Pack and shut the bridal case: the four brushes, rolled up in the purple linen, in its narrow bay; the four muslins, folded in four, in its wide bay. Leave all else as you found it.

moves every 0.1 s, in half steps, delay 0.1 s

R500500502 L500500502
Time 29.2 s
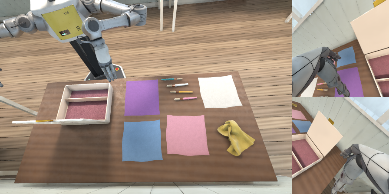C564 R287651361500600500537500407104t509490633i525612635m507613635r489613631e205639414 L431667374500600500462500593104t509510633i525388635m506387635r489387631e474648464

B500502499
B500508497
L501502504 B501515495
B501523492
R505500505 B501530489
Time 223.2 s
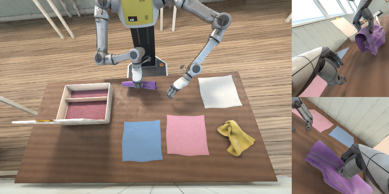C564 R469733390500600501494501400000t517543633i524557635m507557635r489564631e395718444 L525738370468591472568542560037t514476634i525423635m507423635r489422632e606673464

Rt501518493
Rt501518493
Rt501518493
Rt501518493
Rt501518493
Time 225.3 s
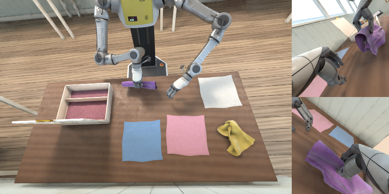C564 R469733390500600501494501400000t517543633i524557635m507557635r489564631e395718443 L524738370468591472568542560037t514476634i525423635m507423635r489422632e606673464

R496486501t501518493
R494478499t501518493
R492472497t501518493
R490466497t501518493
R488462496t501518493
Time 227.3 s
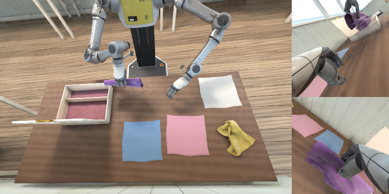C564 R444708379500600501499501400000t517542633i524557635m507557635r489564631e378705439 L524738370468591472568542560037t514476634i525423635m507423635r489422632e606673464

R457496490t501518493
R457498492500498500500t501518493
R459500492t501518493
R459500492t501518493
R459500492498498500500t501518493
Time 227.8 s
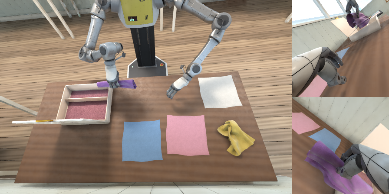C564 R434707376500600501500501400000t517543633i524557635m507557635r489564631e370704442 L524738370468591472568542560037t514476634i525423635m507423635r489422632e606673464

R457498490t501518493
R457500492t501518493
R459500492t501518493
R459500492500498502500t501518493
R457498490t501518493
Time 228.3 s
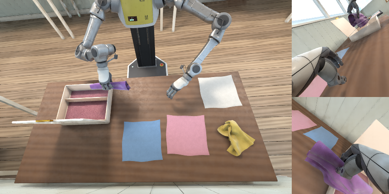C564 R421707373500600500501500400000t517542633i524557635m507557635r489564631e361703446 L524738370468591472568542560037t514476634i525423635m507423635r489422632e606673464

R459500492t501518493
R459500492500500500500t501518493
R459500492t501518493
R459500492500498500500t501518493
R459500492t501518493
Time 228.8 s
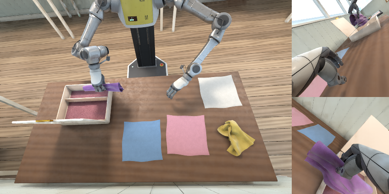C564 R410707370500600500502500400000t517542633i524557635m507557635r489564631e355701450 L524738370468591472568542560037t514476634i525423635m507423635r489422632e606673464

R459500492t501518493
R457498492t501518493
R459498490498498500500t501518493
R459500490t501518493
R459500492500498500500t501518493
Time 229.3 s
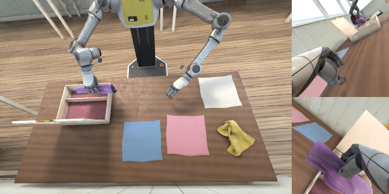C564 R398707367500600500504500400000t517543633i524557635m507557635r489564631e349699454 L524738370468591472568542560037t514476634i525423635m507423635r489422632e606673464

R459500492t501518493
R459500492t501518493
R459502492t501518493
R459502492t501518493
R458504494500498500500t501518493
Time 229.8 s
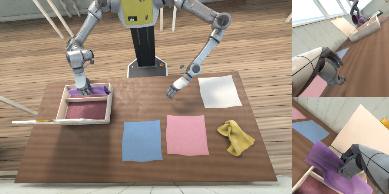C564 R387707364500600500504500400000t517542633i524557635m507557635r489564631e345697457 L524738370468591472568542560037t514476634i525423635m507423635r489422632e606673464

R458506494t501518493
R459508492t501518493
R459508492t501518493
R460508494t501518493
R462508495t501518493
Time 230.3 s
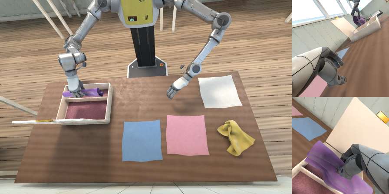C564 R375709362500600501506501400000t517542633i524557635m507557635r489564631e341696460 L524738370468591472568542560037t514476634i525423635m507423635r489422632e606673464

R466508495t501518493
R472508498t501518493
R480504499t501518493
R488502500t501518493
Rt501518493
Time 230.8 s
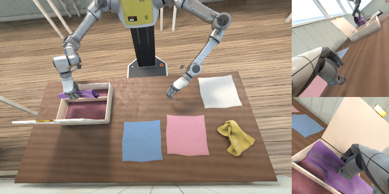C564 R368710361500600501506501400000t517542633i524557635m507557635r489564631e339695462 L524738370468591472568542560037t514476634i525423635m507423635r489422632e606673464

Rt501518493
Rt501518493
Rt501518493
R500500502500498500500t501518493
Rt501518493
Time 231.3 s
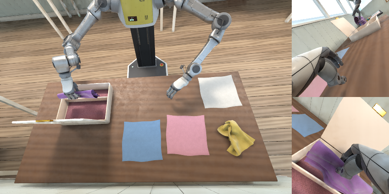C564 R367711361500600501506501400000t517542633i524557635m507557635r489564631e339695462 L524738370468591472568542560037t514476634i525423635m507423635r489422632e606673464

Rt501518493
Rt501518493
Rt501518493
Rt501518493
Rt501518493
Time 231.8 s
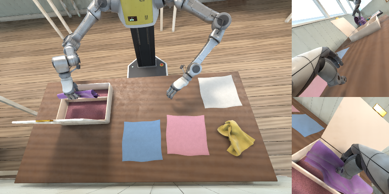C564 R367711360500600501506501400000t517542633i524557635m507557635r489564631e339695462 L524738370468591472568542560037t514476634i525423635m507423635r489422632e606673464

Rt501518493
Rt501518493
Rt501518493
Rt501518493
Rt501518493
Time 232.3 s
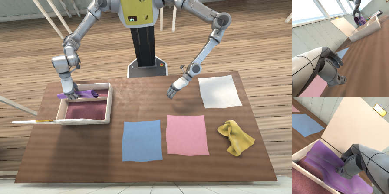C564 R367711360500600501506501400000t517542633i524557635m507557635r489564631e339695462 L524738370468591472568542560037t514476634i525423635m507423635r489422632e606673464

Rt501518493
Rt501518493
Rt501518493
Rt501518493
Rt501518493
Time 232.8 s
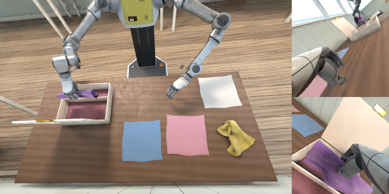C564 R367711360500600501506501400000t517542633i524557635m507557635r489564631e339695462 L524738370468591472568542560037t514476634i525423635m507423635r489422632e606673464

Rt501518493
Rt501518493
Rt501518493
Rt501518493
Rt501518493
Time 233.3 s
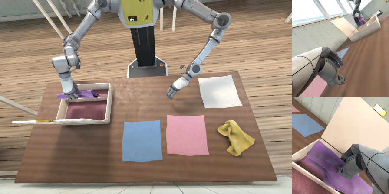C564 R367711360500600501506501400000t517542633i524557635m507557635r489564631e339695462 L524738370468591472568542560037t514476634i525423635m507423635r489422632e606673464

Rt501518493
Rt501518493
Rt501518493
Rt501518493
Rt501518493
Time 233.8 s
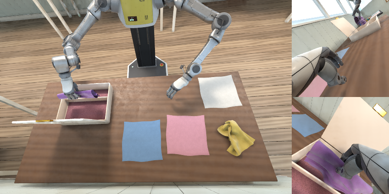C564 R367711360500600501506501400000t517542633i524557635m507557635r489564631e339695462 L524738370468591472568542560037t514476634i525423635m507423635r489422632e606673464

Rt501518493
Rt501518493
Rt501518493
Rt501518493
Rt501518493
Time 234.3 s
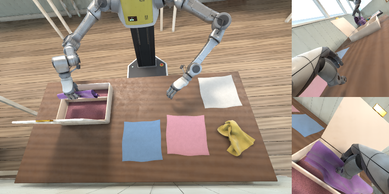C564 R367711360500600501506501400000t517542633i524557635m507557635r489564631e339695462 L524738370468591472568542560037t514476634i525423635m507423635r489422632e606673464

Rt501518493
Rt501518493
Rt501518493
Rt501518493
Rt501518493
